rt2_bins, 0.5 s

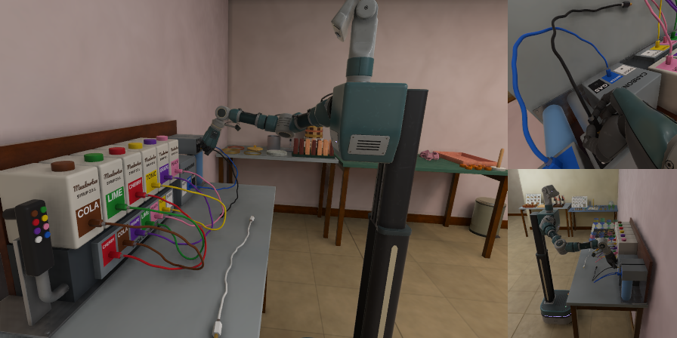R 671 -500 1038, 60 -51 -62, -3 76 -65, 4, tips 18 33 106, 18 59 108, 6 46 62, -10 43 55, -22 42 50. Base. Camera 266 897 1290, 10 -97 -23, -99 -11 3

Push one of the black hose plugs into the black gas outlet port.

0 137 128 128 127 129 126 255 128 128 128 128 128 128 128 128 128 128 128 128 128 128 128 128 128 128
